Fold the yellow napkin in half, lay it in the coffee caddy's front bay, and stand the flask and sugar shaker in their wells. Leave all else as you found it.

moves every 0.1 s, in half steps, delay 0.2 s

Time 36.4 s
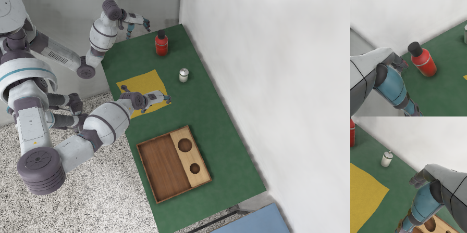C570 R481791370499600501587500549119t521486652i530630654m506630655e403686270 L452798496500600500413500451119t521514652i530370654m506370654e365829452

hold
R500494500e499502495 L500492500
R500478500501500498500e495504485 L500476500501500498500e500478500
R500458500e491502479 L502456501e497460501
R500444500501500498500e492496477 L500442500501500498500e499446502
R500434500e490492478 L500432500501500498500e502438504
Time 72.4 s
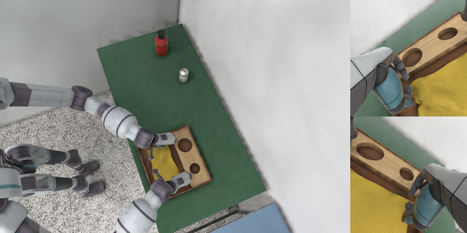C570 R517834275499600500593501537009t524538633i526579636m509555592e416776179 L498835326499600500407499464008t524462634i527422635m509446593e378794381

R500482500 L498482499
L503490499
hold
hold
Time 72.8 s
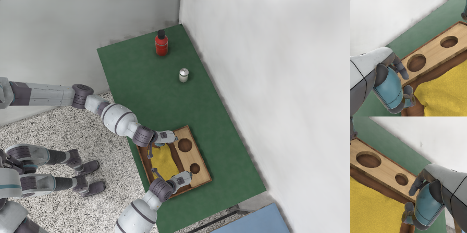C570 R517825275499600500593501537009t524538633i526579636m509555592e418773177 L498826326499600500407499464008t524462634i527422635m509446593e380792382

Li500499500
Lt500504505i499494507m499500505
Lt500516515i498479517m499496524
Lt501536519i501461518m497471550
Lt498542513i503462510m497434553
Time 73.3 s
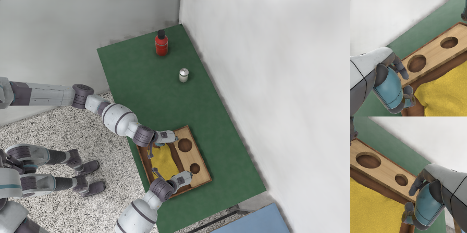C570 R517825275499600500593501537009t524538633i526579636m509555592e418773177 L498825326499600500407499464010t524463635i526420638m509446594e381792382

Lt499532503i505473500m499438533
Lt497516498m501460509
Lt498507498m501480500
hold
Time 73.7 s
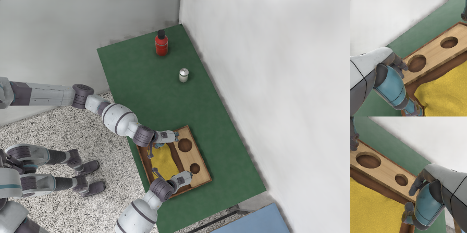C570 R517825275499600500593502537009t524538633i526579636m509555592e418773177 L498825326499600500407499464104t523507654i528375655m505389655e381792382

hold
hold
hold
hold
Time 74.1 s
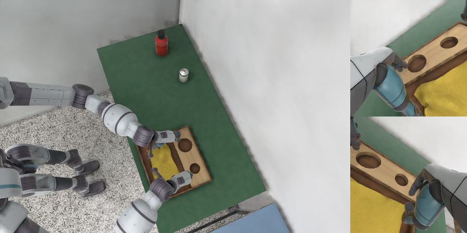C570 R517825275499600500593502537009t524538633i526579636m509555592e418773177 L498825326499600500407499464119t521514652i530371653m506370655e381792382

hold
R498494499t500499500i500501499 L499496513t500493502i500504501m500501500
R495488497501500498500t500495500i499504499 L498492531t500490502i500508501m500505500
R491476492502500497500t500491502i499508500 L496484560t500488501i500510501m500508500
R485466489503498495500t500490501i499510500 L492476586t500488500i500510500m500510500
R484456488501498494500t500490502i498510502 L493470604498502499500t500490500i500510500m500510500e474482570
R480454486501498494500t497490507i498510508 L494468612t500496500i500510500m500511500e472478574
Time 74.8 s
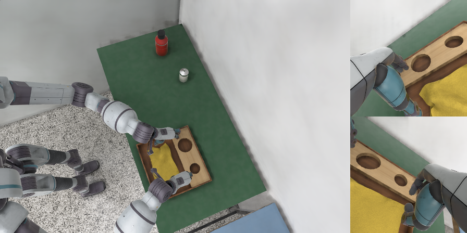C570 R516823275499600500593501537013t524535633i526582635m509555592e417772176 L498824330499600500407499464110t521506653i529377655m506373655e379791386

R480454486503498495500t497493508i498505508 L493468613t500496500i500504500m500511500e471478571
R483456486503498495500t498496505i499504506 L491470612t500497500i500503500m500505500e471478566
R483456486503498495500t499498502 L494468612500502500500t500499500i501500500m499500500
R483458486503498495500t499499501 L495466613t500495500i500505500m500501500
